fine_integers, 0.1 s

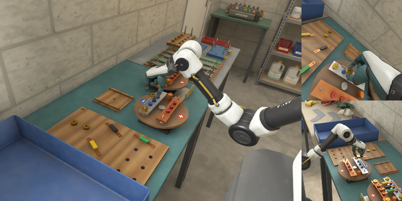R 517 -317 125, 0 1 -100, 100 2 0, 10, tips 15 29 124, 16 63 126, 7 45 64, -10 42 56, -22 41 51. Base. Camera 226 374 598, 33 -76 -56, -88 -46 12
51710,-31657,12540,-21938,-22423,-89,1002,1519,2865,12427,1606,6261,12582,661,4473,6361,-959,4193,5582,-2159,4122,5091,0,0,0

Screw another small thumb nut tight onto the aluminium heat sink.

51915,-37110,12771,-25349,-18598,-21,0,1590,3899,12131,1638,5332,12223,660,4474,6351,-976,4152,5633,-2099,4076,5139,-4,-7,-1
